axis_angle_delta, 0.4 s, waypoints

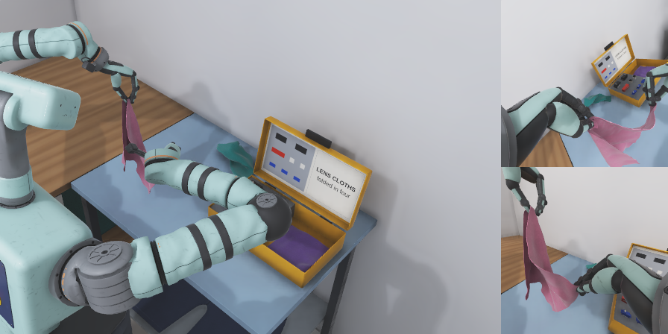R 436 58 1032, 2 62 -78, 99 11 11, 0, tips 11 41 104, 19 41 105, 4 39 105. L 471 206 1133, -8 -28 -96, -96 27 0, 0, tips 12 -35 103, 19 -44 105, 4 -43 103. Base. Camera -219 -754 1910, 60 47 -65, 65 -76 6

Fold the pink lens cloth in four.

right position: -0.1 -1.0 1.8; rotation: -0.94 0.20 -0.28 12.2; thumb: 0.4 2.1 -0.9; index: -0.3 -1.5 -0.7; middle: 0.0 -0.7 -0.4
left position: -1.5 1.5 -3.2; rotation: -0.64 0.10 0.77 10.0; thumb: 0.2 -1.5 -0.7; index: -0.2 1.1 -0.5; middle: 0.1 0.3 -0.2
base: 0.0 0.0 0.0
